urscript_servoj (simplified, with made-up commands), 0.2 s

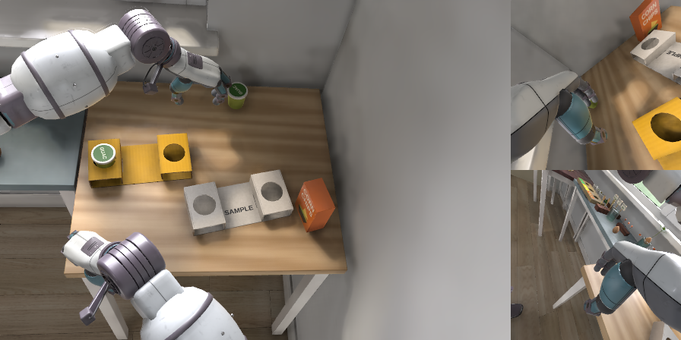R joints 15 29 -51 131 28 -74 -4, 324 63 56, 1 -1 -100, 39 92 0, 74, tips 22 11 153, 30 105 154, 6 106 154. L joints 55 21 -51 76 56 -61 -28, 787 14 109, 13 8 -99, -47 88 1, 70, tips 22 -13 153, 30 -103 154, 5 -103 154. Torso joints 569. Base. Camera 74 -228 1051, 52 5 -86, 29 -95 12
right: servoj([0.2570, 0.5058, -0.8881, 2.2793, 0.4941, -1.2861, -0.0777])
right: rq_move(95)
right: set_thumb([0.022, 0.011, 0.153])
right: set_index([0.030, 0.105, 0.154])
right: set_middle([0.006, 0.106, 0.154])
left: servoj([0.9661, 0.3748, -0.8847, 1.3322, 0.9832, -1.0676, -0.4968])
left: rq_move(106)
left: set_thumb([0.022, -0.013, 0.153])
left: set_index([0.030, -0.103, 0.154])
left: set_middle([0.005, -0.103, 0.154])
set_torso([0.569])
set_base([0.000, 0.000, 0.0000])

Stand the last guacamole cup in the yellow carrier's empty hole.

right: servoj([0.2566, 0.5066, -0.8873, 2.2791, 0.4963, -1.2843, -0.0781])
right: rq_move(96)
left: servoj([1.0171, 0.2884, -0.9012, 1.1989, 0.9517, -1.0270, -0.5354])
left: rq_move(105)
